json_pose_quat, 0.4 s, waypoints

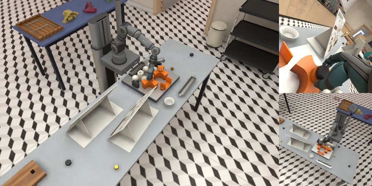R 508 -101 134, 0 0 -100, 20 -98 0, 43, tips 13 11 105, 20 68 106, 5 67 105. Base. Camera 1196 -1126 1334, -41 52 -75, 78 62 1
{"arm": {"position": [0.508, -0.101, 0.134], "rotation": [0.001, 0.995, 0.101, -0.001], "gripper": 0.043, "thumb": [0.013, 0.011, 0.105], "index": [0.020, 0.068, 0.106], "middle": [0.005, 0.067, 0.105]}, "base": [0.000, 0.000, 0.000]}

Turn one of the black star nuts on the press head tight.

{"arm": {"position": [0.506, -0.099, 0.134], "rotation": [-0.002, 0.858, 0.514, -0.002], "gripper": 0.044}}
